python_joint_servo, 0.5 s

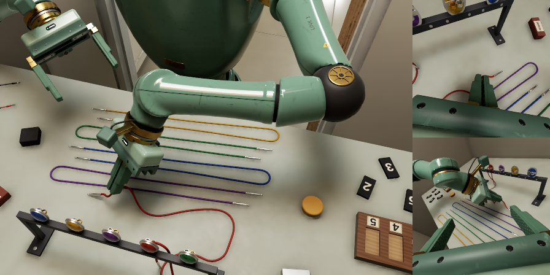R joints 69 43 -46 139 -137 71 10, 463 -26 190, 41 80 -44, 85 -50 -13, 110. L joints 101 38 -92 114 -148 77 31, 590 88 65, 55 -25 -80, -49 -87 -6, 3. Torso joints 193. Camera 843 385 699, -54 -23 -81, -39 92 0
right.servo_j([1.204, 0.746, -0.806, 2.419, -2.394, 1.233, 0.167])
right.gripper.move(0.110)
left.servo_j([1.759, 0.672, -1.600, 1.991, -2.583, 1.345, 0.541])
left.gripper.move(0.003)
torso.move(0.193)

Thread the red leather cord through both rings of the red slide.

left.servo_j([1.953, 0.817, -1.575, 1.981, -2.351, 1.290, 0.037])
left.gripper.move(0.004)
